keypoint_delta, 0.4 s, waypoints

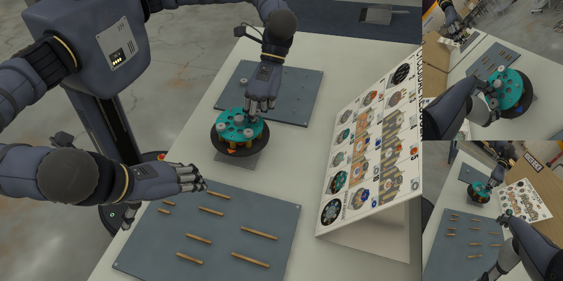R -141 515 331, 0 100 0, 78 0 63, 96, tips 15 -26 115, 21 119 115, 4 121 117, -12 121 113, -28 117 92. L 63 592 643, 0 100 1, 50 -1 87, 26, tips 14 -26 124, 24 -67 125, 7 -67 125, -10 -41 57, -22 -41 52. Base. Camera 707, -7 73 68, 100 9 0

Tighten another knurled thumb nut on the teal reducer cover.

R500500500499500501501499499t500500500m500500500l500501499 L500499502467500508531499488t500500500i500500500m500500500r500501507l501501503 B500500501
